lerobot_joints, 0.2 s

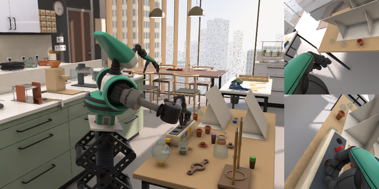R joints 77 40 -80 107 -119 57 -157, 499 -16 873, -1 -1 -100, 69 73 -1, 5, tips 17 40 121, 23 61 124, 6 59 123, -10 43 56, -22 42 51. L joints 38 77 18 106 81 -104 12, 415 456 1175, 0 0 -100, -100 0 0, 96, tips 15 12 123, 21 -106 124, 4 -106 125, -13 -107 122, -28 -104 102. Torso joints 235. Base. Camera -206 -1675 1470, 24 95 -21, 97 -25 0
{"right_j1.pos": 77.3, "right_j2.pos": 40.2, "right_j3.pos": -80.4, "right_j4.pos": 106.9, "right_j5.pos": -118.9, "right_j6.pos": 56.5, "right_j7.pos": -157.4, "right_grip.pos": 5, "right_thumb_x.pos": 17.0, "right_thumb_y.pos": 40.3, "right_thumb_z.pos": 120.7, "right_index_x.pos": 23.3, "right_index_y.pos": 60.5, "right_index_z.pos": 123.8, "right_middle_x.pos": 5.9, "right_middle_y.pos": 59.3, "right_middle_z.pos": 122.6, "right_ring_x.pos": -9.8, "right_ring_y.pos": 43.4, "right_ring_z.pos": 55.6, "right_little_x.pos": -21.7, "right_little_y.pos": 41.7, "right_little_z.pos": 51.0, "left_j1.pos": 38.4, "left_j2.pos": 77.5, "left_j3.pos": 17.6, "left_j4.pos": 105.7, "left_j5.pos": 80.7, "left_j6.pos": -104.0, "left_j7.pos": 12.0, "left_grip.pos": 100, "left_thumb_x.pos": 15.0, "left_thumb_y.pos": 12.0, "left_thumb_z.pos": 123.1, "left_index_x.pos": 21.1, "left_index_y.pos": -105.7, "left_index_z.pos": 124.2, "left_middle_x.pos": 4.0, "left_middle_y.pos": -106.2, "left_middle_z.pos": 125.3, "left_ring_x.pos": -12.6, "left_ring_y.pos": -106.9, "left_ring_z.pos": 121.5, "left_little_x.pos": -28.1, "left_little_y.pos": -104.4, "left_little_z.pos": 102.2, "t1.pos": 235.0, "forward.pos": 0.0, "left.pos": 0.0, "turn_left.pos": 0.0}

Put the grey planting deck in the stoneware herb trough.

{"right_j1.pos": 77.3, "right_j2.pos": 40.2, "right_j3.pos": -80.4, "right_j4.pos": 107.0, "right_j5.pos": -118.9, "right_j6.pos": 56.5, "right_j7.pos": -157.4, "right_grip.pos": 14, "right_thumb_x.pos": 15.0, "right_thumb_y.pos": 34.3, "right_thumb_z.pos": 124.7, "right_index_x.pos": 23.3, "right_index_y.pos": 60.5, "right_index_z.pos": 125.8, "right_middle_x.pos": 5.9, "right_middle_y.pos": 59.3, "right_middle_z.pos": 125.6, "right_ring_x.pos": -9.8, "right_ring_y.pos": 40.4, "right_ring_z.pos": 66.6, "right_little_x.pos": -20.7, "right_little_y.pos": 38.6, "right_little_z.pos": 60.0, "left_j1.pos": 38.4, "left_j2.pos": 77.5, "left_j3.pos": 17.6, "left_j4.pos": 105.7, "left_j5.pos": 80.7, "left_j6.pos": -103.9, "left_j7.pos": 12.0, "left_grip.pos": 100, "left_thumb_x.pos": 15.0, "left_thumb_y.pos": 12.0, "left_thumb_z.pos": 123.1, "left_index_x.pos": 21.1, "left_index_y.pos": -105.6, "left_index_z.pos": 124.2, "left_middle_x.pos": 4.0, "left_middle_y.pos": -106.2, "left_middle_z.pos": 125.3, "left_ring_x.pos": -12.6, "left_ring_y.pos": -106.9, "left_ring_z.pos": 121.5, "left_little_x.pos": -28.1, "left_little_y.pos": -104.4, "left_little_z.pos": 102.2, "t1.pos": 235.0, "forward.pos": 0.3, "left.pos": 0.0, "turn_left.pos": 0.0}
